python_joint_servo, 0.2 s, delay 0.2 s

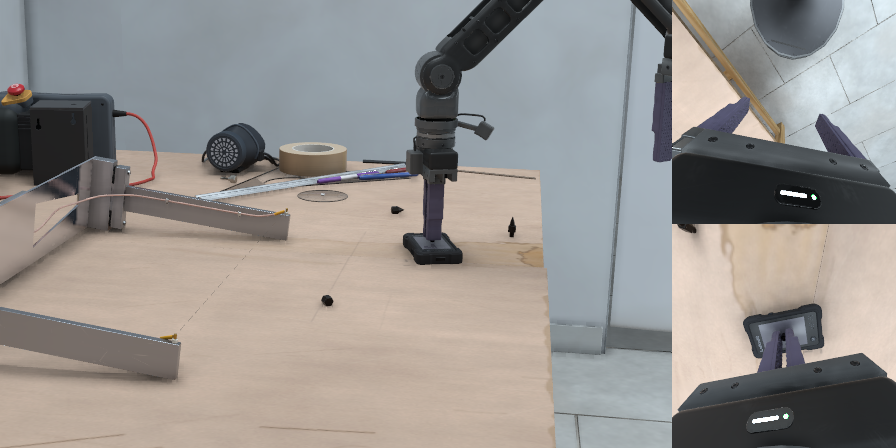R joints 58 20 12 103 -26 45 -5, 355 -548 38, 0 0 -100, 43 90 0, 9. L joints -52 18 -19 102 -11 72 37, 417 11 262, 0 0 -100, 0 100 0, 110. Torso joints 497. Camera 1532 817 518, -56 -79 -25, -81 58 1
right.servo_j([1.008, 0.349, 0.208, 1.805, -0.449, 0.780, -0.086])
right.gripper.move(0.009)
left.servo_j([-0.903, 0.320, -0.337, 1.772, -0.196, 1.265, 0.649])
left.gripper.move(0.110)
torso.move(0.497)

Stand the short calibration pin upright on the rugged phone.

right.servo_j([1.017, 0.354, 0.209, 1.809, -0.441, 0.762, -0.098])
right.gripper.move(0.036)
left.servo_j([-0.903, 0.322, -0.337, 1.771, -0.196, 1.265, 0.649])
